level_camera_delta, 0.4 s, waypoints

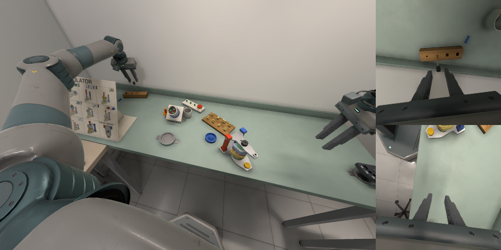R 520 392 279, 0 100 0, 18 0 98, 38. L -383 424 828, -4 91 40, -100 0 -9, 37. Base. Head 25 47. Camera 563, 0 73 68, 100 0 0

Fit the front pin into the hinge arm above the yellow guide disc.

R500500500500500500500 L500521500 B500500500
